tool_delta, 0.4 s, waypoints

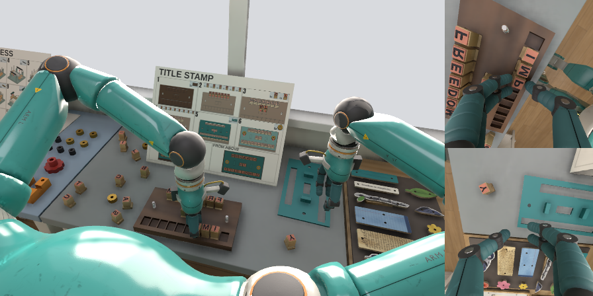R 257 547 495, 0 100 0, 10 0 99, 28, tips 0 -23 145, 12 22 147, -12 22 147. L -60 601 450, 1 100 -1, 12 -1 -99, 20, tips 0 19 145, 12 -19 147, -12 -18 146. Base. Camera 1451, 1 63 78, 100 -1 0

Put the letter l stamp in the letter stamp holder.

R500500500t500500500i500500500m500500500 L476450468500500500507t500504500i500497500m500496500 B500500500
